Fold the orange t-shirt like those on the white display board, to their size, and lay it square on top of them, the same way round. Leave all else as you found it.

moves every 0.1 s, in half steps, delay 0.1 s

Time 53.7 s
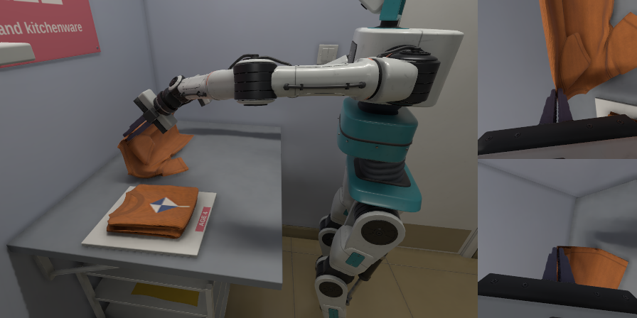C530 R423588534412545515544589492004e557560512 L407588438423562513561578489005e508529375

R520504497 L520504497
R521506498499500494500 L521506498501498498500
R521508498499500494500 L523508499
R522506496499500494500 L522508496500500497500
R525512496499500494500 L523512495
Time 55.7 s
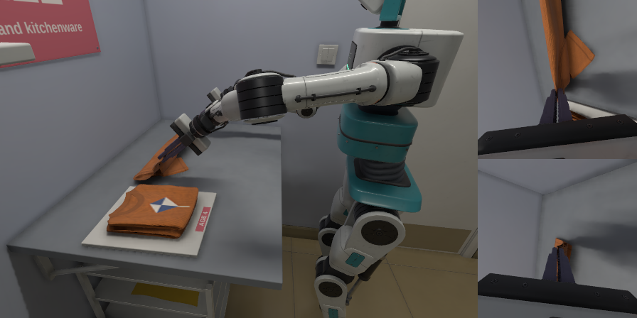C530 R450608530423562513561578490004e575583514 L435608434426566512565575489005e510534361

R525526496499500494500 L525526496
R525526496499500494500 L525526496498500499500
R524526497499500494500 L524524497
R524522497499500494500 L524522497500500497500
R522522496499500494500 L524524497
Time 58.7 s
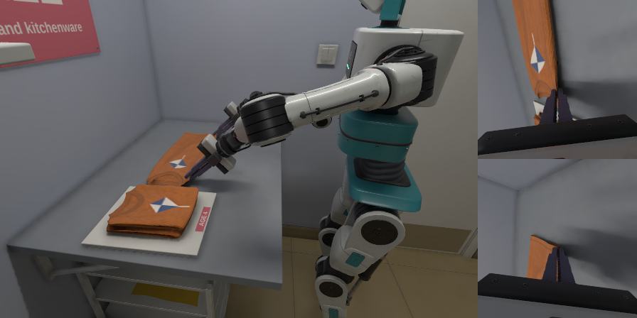C530 R472625526429570512569572489004e593595514 L456624431429570512569572488005e512543357

hold
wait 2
R500498500500500500510 L500496500500500500509
R500494500500500500516 L500494500500500500515
R500492500 L500494500
L500494500
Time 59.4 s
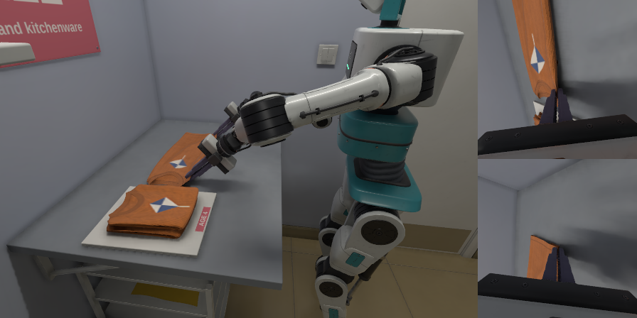C530 R472624526429569512569572489004e593595514 L456624431429570511569572488011e512543357

R503498500 L501496498
R506496499 L506498499
R511494498 L511496498
R516492499500500500508 L517492497500500500508
R521488498498500499500 L521486495
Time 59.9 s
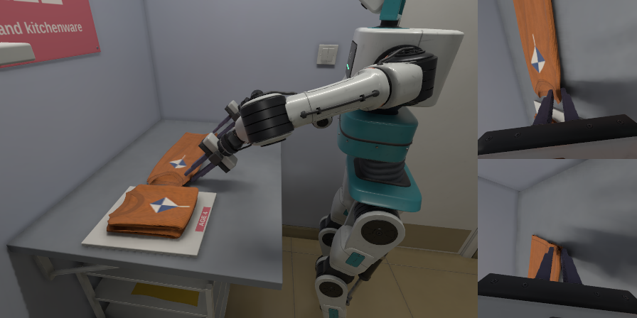C530 R473623526429569512569572489020e594595514 L457623431429570512569572488020e513542356

R523482495498500496508 L525482496501500496516
R525474493500500493500 L525472496499500492500e497472493
R522464496500500490510 L522464496497500488510
R517454497497500488500 L517454497496500482500
R511446498497500483510e457474516 L508448499496500478510
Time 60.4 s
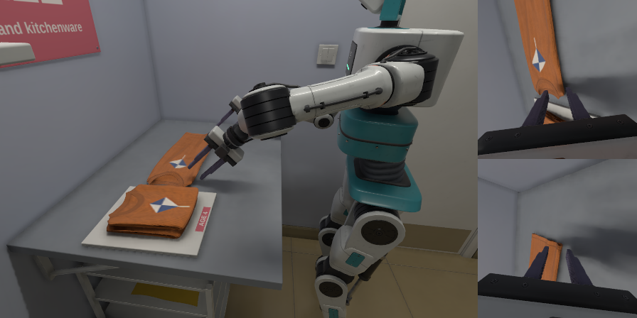C530 R479617525432573511572569488046e595595515 L464617430433573511572568488046e513537354

R503442500497500480500e441462517 L502444501496500475500
R496444502496500478504e432452513 L497444500495498472504
R490450500496500478500e431448507 L492448501495498472500
R487454501497500480500 L489454502497500473500
R489464502498500486500 L490464503496500478500
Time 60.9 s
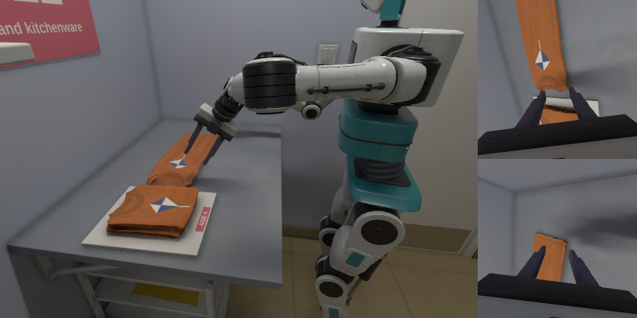C530 R480602525446584509583554486060e579585518 L464602430452587507586549486060e512525353

R492474501497500490500 L493474503497500480500
R494488501499500494500 L496486502498500489500
hold
R500500500
hold
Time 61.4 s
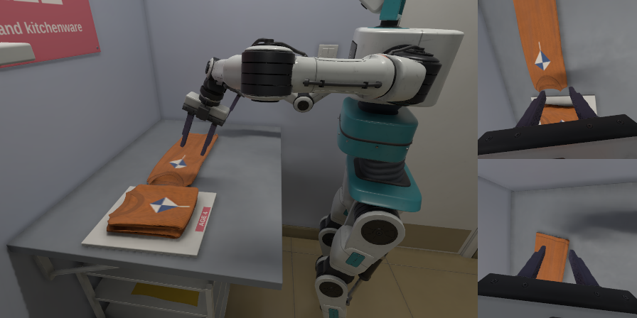C530 R478596525454588508587547486060e572578519 L462596430465593506592536485060e511522356

B501500500
B510500500
B524500500
B539500500
B545500500
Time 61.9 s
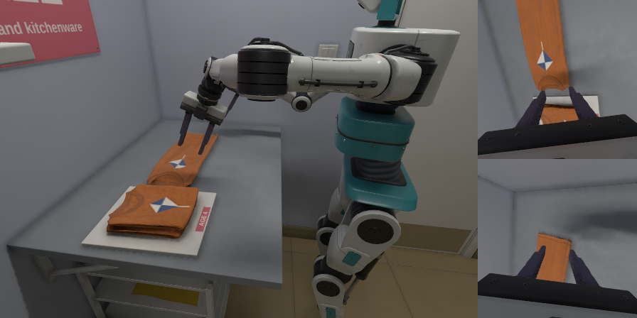C530 R474595526453588508587547486060e567578520 L458595432464593506592537485060e507522358

B543500500
B531500500
B514500500
B504500509
L504496498 B503500525
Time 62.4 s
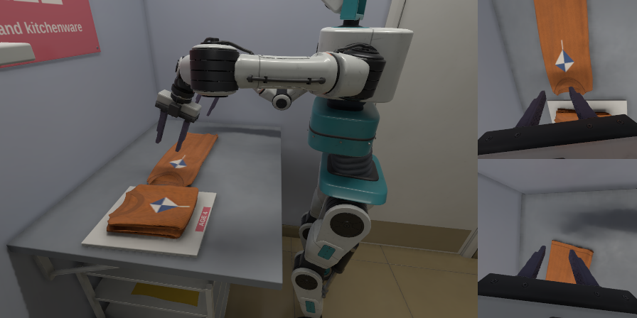C530 R455597533454589508587547486060e550578526 L439596438465593506592536485060e489522364

B508500542
R495504497 L495504497 B512501555
L500502497 B514501561
R500498497 L502500497 B514501560
B512500552
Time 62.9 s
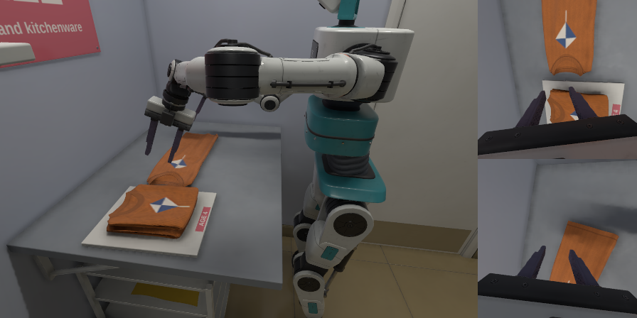C530 R438596510453588500588547500060e532578519 L438596414464593500593536500060e499522349

L499500502 B509500539
R500500503 B505500521
L500498503
R502500504 L501498506
hold
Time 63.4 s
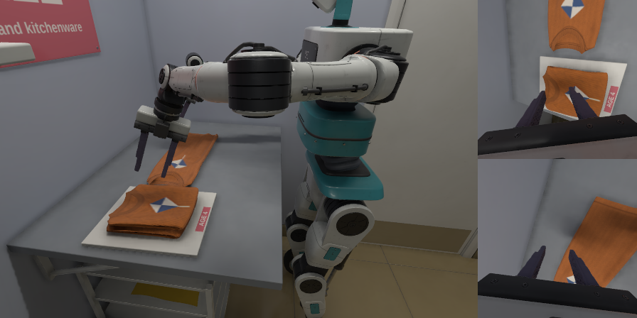C530 R427596491453588495588547511060e519578511 L438596396464593496593536511060e506522339

hold
hold
hold
hold
hold
R500500497500498500500
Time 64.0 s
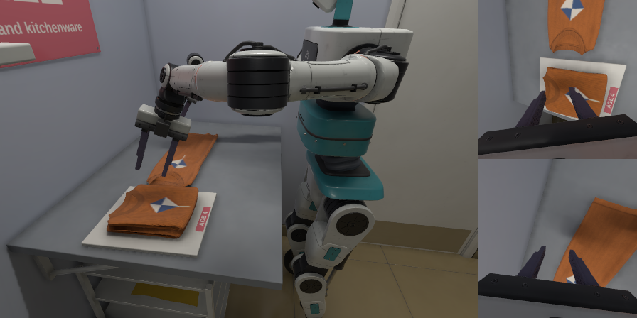C530 R427596492453588495588547510060e519578512 L438596397464593496593536511060e506522339

R499500494503494500500
R499498492504490501500
R498498489507484500500
R499498484509478501500
R498500479512472501500
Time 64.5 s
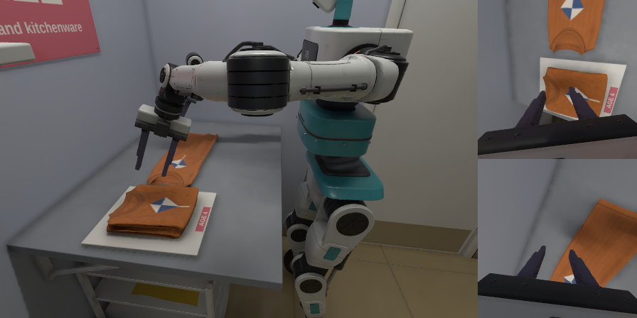C530 R427596490454588494586546521060e518577512 L438596396464593496593536511060e506522339

R497500476513466502500
R497500473516462502500
R498500472519458501500
R499500467519452501500
R498500464520448502500
